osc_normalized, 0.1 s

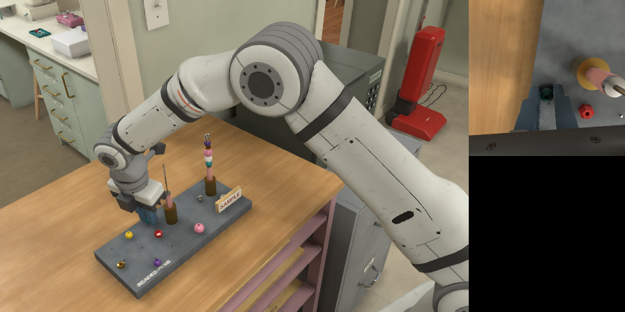R 598 305 41, 10 -15 -98, -84 -54 -1, 15. Camera -66 443 688, 71 -38 -60, -49 -87 -2

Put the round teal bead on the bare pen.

[-0.004, 0.004, 0.030, 0.000, 0.000, 0.000, 0.79]
